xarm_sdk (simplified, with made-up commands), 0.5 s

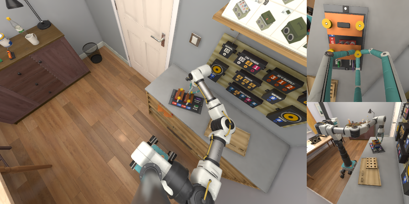R 658 100 91, 0 0 -100, 99 -13 0, 18, tips 0 -16 199, 14 8 198, -12 7 199. Base. Camera 51 34 1045, 31 26 -92, 63 -77 0
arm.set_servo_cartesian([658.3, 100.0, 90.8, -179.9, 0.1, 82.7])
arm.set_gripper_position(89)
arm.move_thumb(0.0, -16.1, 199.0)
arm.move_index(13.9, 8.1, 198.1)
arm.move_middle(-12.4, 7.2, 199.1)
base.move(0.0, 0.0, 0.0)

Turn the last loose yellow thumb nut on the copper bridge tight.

arm.set_servo_cartesian([658.3, 100.2, 90.0, -179.8, 0.1, 68.8])
arm.set_gripper_position(10)
arm.move_thumb(0.0, 4.4, 191.6)
arm.move_index(-6.9, -4.3, 189.0)
arm.move_middle(11.2, -8.3, 187.9)
base.move(0.0, -0.1, 0.0)
